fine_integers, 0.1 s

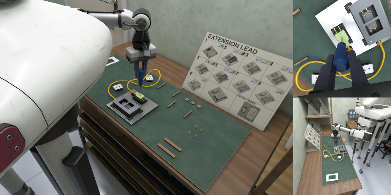R 631 -78 170, -1 1 -100, -76 64 2, 22. Base. Camera -12 -348 636, 71 27 -65, 37 -93 2
63090,-7772,17001,13206,-28414,-226,2180,0,0,0

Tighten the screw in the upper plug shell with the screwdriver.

63033,-7700,16989,20260,-23992,-82,1255,-13,4,1
